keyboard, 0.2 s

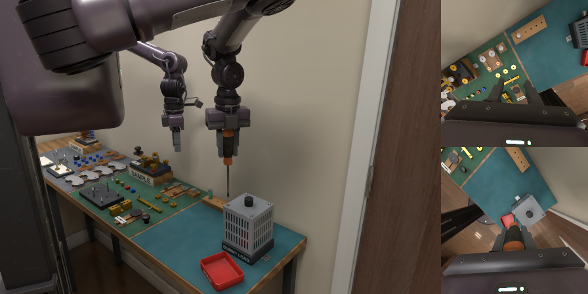R 15 324 813, 0 100 0, 97 0 23, 29. L -161 399 1069, 0 100 0, 24 0 -97, 44. Base. Camera 647, 0 36 93, 100 1 0

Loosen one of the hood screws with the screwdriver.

R> a1 f9 w1 q8 x29
